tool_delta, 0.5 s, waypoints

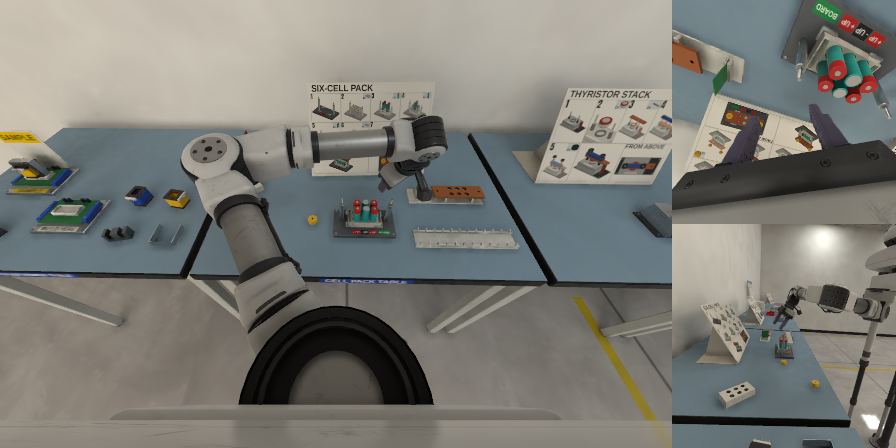R 158 441 481, -3 88 47, -82 24 -51, 64. Base. Head 0 53. Camera 1408, 0 80 60, 100 0 0

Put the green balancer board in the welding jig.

R518396551466525419500 E500499
